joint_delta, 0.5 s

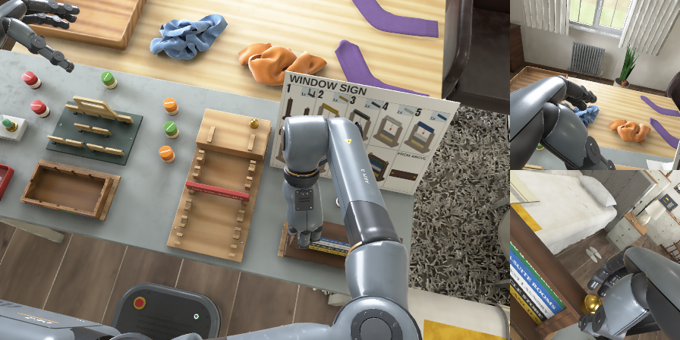R joints 76 91 -92 95 -78 106 1, 398 -408 1081, 0 0 -100, -96 -27 0, 35, tips 17 21 124, 26 72 125, 6 72 124, -13 40 66. L joints 47 57 -14 113 -119 75 -95, 576 80 1317, 24 -70 -67, -94 -35 3, 96, tips 17 13 122, 29 -106 123, 6 -107 125, -18 -107 121. Torso joints 776. Base. Camera 197 -344 1858, 35 8 -93, 21 -98 0

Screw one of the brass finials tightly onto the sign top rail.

R554579487728211426091500t500500500i500500500m500500500r500500499 L498500500501499499500500 T501 B500500500
